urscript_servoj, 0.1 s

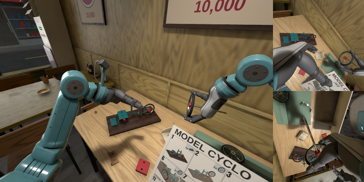R joints 111 53 -91 107 102 -68 -134, 546 -181 313, 78 36 -52, -60 20 -77, 93, tips 15 -8 124, 21 103 125, 4 95 127. L joints 53 14 -18 115 58 -97 100, 498 26 336, -14 -93 -35, -81 -9 58, 96, tips 15 18 120, 21 -111 121, 4 -112 123. Torso joints 283. Base. Head 5 31. Camera 168 8 601, 85 7 -52, 8 -100 0
servoj([1.9323, 0.9333, -1.5877, 1.8684, 1.7755, -1.1790, -2.3305]) # right
rq_move(9) # right
set_thumb([0.015, -0.008, 0.124]) # right
set_index([0.021, 0.103, 0.125]) # right
set_middle([0.004, 0.095, 0.127]) # right
servoj([0.9173, 0.2385, -0.3131, 1.9995, 1.0165, -1.6985, 1.7380]) # left
rq_move(0) # left
set_thumb([0.015, 0.018, 0.120]) # left
set_index([0.021, -0.111, 0.121]) # left
set_middle([0.004, -0.112, 0.123]) # left
set_torso([0.283])
set_base([0.000, 0.000, 0.0000])
set_head([0.0844, 0.5495])

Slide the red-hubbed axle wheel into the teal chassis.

servoj([1.8707, 0.9089, -1.5485, 1.9228, 1.7366, -1.0044, -2.2541]) # right
rq_move(50) # right
set_thumb([0.016, 0.009, 0.128]) # right
set_index([0.018, 0.089, 0.128]) # right
set_middle([0.006, 0.094, 0.127]) # right
servoj([0.9061, 0.2398, -0.3152, 1.9934, 1.0125, -1.6885, 1.7276]) # left
set_torso([0.286])
set_base([0.000, 0.000, 0.0001])
